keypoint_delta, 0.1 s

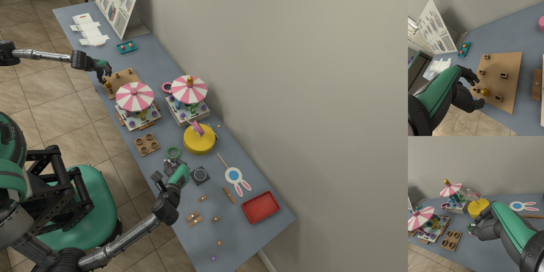R -28 763 318, -44 60 66, 84 1 55, 0, tips 16 39 124, 17 55 125, 6 45 62, -10 42 56, -22 42 51. L -381 877 800, -1 100 0, -21 -1 -98, 42, tips 15 -18 124, 23 -76 125, 6 -75 125, -10 -40 66, -22 -39 60. Base. Camera 950, 11 86 49, 99 -13 0

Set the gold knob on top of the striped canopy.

R500500500t502511497i502489496r500500500l500500500 L500503501502500504500500495t500500500i500500500m500500500r500500500l500500500 B500500500
